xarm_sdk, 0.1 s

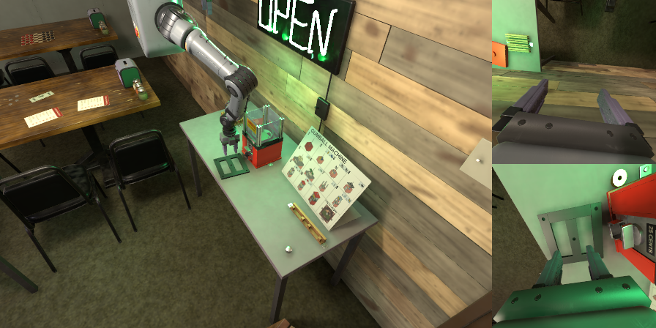R 203 -324 841, 0 0 -100, 100 -7 0, 46. L 395 506 1294, 0 0 -100, 0 100 0, 94. Base. Camera -184 -1399 1854, 29 66 -70, 91 -41 0
right.set_servo_cartesian([202.6, -324.2, 841.3, -179.9, -0.1, 86.0])
right.set_gripper_position(417)
left.set_servo_cartesian([395.2, 506.4, 1293.7, 179.9, 0.0, -180.0])
left.set_gripper_position(850)
base.move(0.0, 0.0, 0.0)

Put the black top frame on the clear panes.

right.set_servo_cartesian([202.3, -324.7, 832.8, -180.1, -0.2, 86.0])
left.set_servo_cartesian([395.1, 505.8, 1293.5, 180.0, 0.0, -180.0])
base.move(-0.2, -0.1, 0.0)
